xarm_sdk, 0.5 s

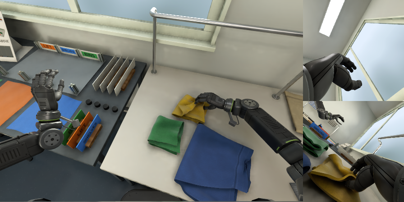R 533 -241 823, 30 56 -77, 36 69 63, 28, tips 13 19 105, 18 60 105, 4 59 106, -11 59 103, -24 60 92. L 480 322 1061, 100 -1 3, 3 0 -100, 32, tips 13 -17 104, 18 -62 106, 4 -62 106, -10 -62 102, -23 -64 92. Base. Head 0 53. Camera 127 0 1393, 60 0 -80, 0 -100 0
right.set_servo_cartesian([533.4, -241.3, 822.7, 140.8, 0.3, 152.2])
right.set_gripper_position(292)
right.move_thumb(12.5, 19.0, 104.5)
right.move_index(18.0, 59.7, 105.3)
right.move_middle(3.6, 58.7, 105.8)
right.move_ring(-11.0, 58.9, 102.7)
right.move_little(-24.3, 59.7, 92.4)
left.set_servo_cartesian([479.5, 321.6, 1060.8, -88.1, -0.2, -90.3])
left.set_gripper_position(337)
left.move_thumb(12.7, -17.1, 104.4)
left.move_index(17.7, -61.6, 105.5)
left.move_middle(3.7, -61.8, 105.6)
left.move_ring(-10.4, -61.8, 102.2)
left.move_little(-23.3, -63.9, 91.8)
base.move(0.0, 0.0, 0.0)
head.move(-0.1, 52.8)

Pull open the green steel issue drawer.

right.set_servo_cartesian([523.0, -247.2, 816.8, 150.0, 0.1, 146.5])
right.set_gripper_position(317)
right.move_thumb(12.6, 17.5, 104.4)
right.move_index(17.2, 61.6, 104.9)
right.move_middle(2.9, 60.7, 105.2)
right.move_ring(-10.8, 61.2, 101.7)
right.move_little(-23.6, 63.0, 91.5)
left.set_servo_cartesian([479.3, 321.7, 1060.9, -88.1, -0.2, -90.3])
left.set_gripper_position(331)
left.move_thumb(12.6, -17.2, 104.4)
left.move_index(16.9, -60.9, 105.5)
left.move_middle(3.5, -62.2, 105.4)
left.move_ring(-10.0, -61.9, 102.1)
left.move_little(-22.8, -64.2, 92.1)
base.move(0.0, 0.1, 0.0)
